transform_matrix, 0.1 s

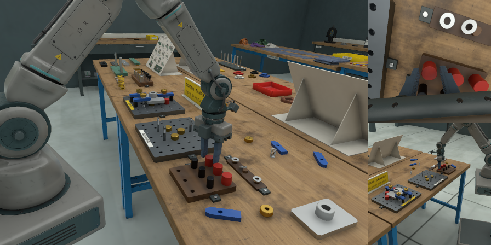R 524 -134 49, 0 0 -100, -1 -100 0, 38. Base. Camera -43 -583 460, 65 65 -39, 72 -70 3
matrix: 1.000 -0.007 0.004 0.524 -0.007 -1.000 0.004 -0.134 0.004 -0.004 -1.000 0.049; gripper: 0.038
base: 0.000 0.000 0.000

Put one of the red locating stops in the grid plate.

matrix: 1.000 -0.007 0.006 0.524 -0.007 -1.000 0.004 -0.134 0.006 -0.004 -1.000 0.042
base: 0.000 0.000 -0.001
